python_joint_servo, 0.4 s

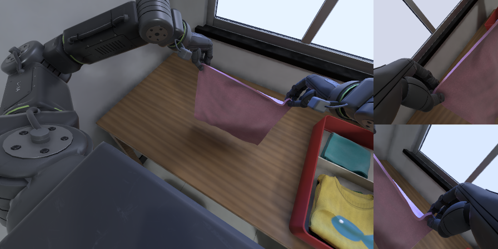R joints 79 45 -72 128 51 -70 68, 480 -40 298, 12 27 -96, 92 33 21, 0, tips 13 36 103, 19 48 105, 3 48 105, -11 41 102, -24 43 92. L joints 59 69 -46 129 66 -70 37, 480 215 298, 13 -8 -99, -93 34 -15, 0, tips 13 -36 103, 18 -48 105, 3 -46 104, -11 -43 102, -23 -45 92. Torso joints 716. Base. Head 32 57. Camera 113 38 613, 46 29 -84, 53 -85 0
right.servo_j([1.376, 0.789, -1.253, 2.241, 0.897, -1.216, 1.179])
right.gripper.move(0.000)
right.move_thumb(0.013, 0.036, 0.103)
right.move_index(0.019, 0.048, 0.105)
right.move_middle(0.003, 0.048, 0.105)
right.move_ring(-0.011, 0.041, 0.102)
right.move_little(-0.024, 0.043, 0.092)
left.servo_j([1.030, 1.196, -0.800, 2.256, 1.145, -1.226, 0.650])
left.gripper.move(0.000)
left.move_thumb(0.013, -0.036, 0.103)
left.move_index(0.018, -0.048, 0.105)
left.move_middle(0.003, -0.046, 0.104)
left.move_ring(-0.011, -0.043, 0.102)
left.move_little(-0.023, -0.045, 0.092)
torso.move(0.716)
base.move(0.000, 0.000, 0.000)
head.move(0.560, 0.996)

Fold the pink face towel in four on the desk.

right.servo_j([1.277, 0.724, -1.321, 2.018, 0.753, -1.065, 1.072])
right.move_thumb(0.015, 0.053, 0.094)
right.move_index(0.017, 0.035, 0.100)
right.move_middle(0.004, 0.041, 0.102)
left.servo_j([0.945, 1.071, -0.872, 2.033, 0.998, -1.061, 0.544])
left.move_thumb(0.015, -0.055, 0.094)
left.move_index(0.017, -0.036, 0.101)
left.move_middle(0.004, -0.042, 0.103)
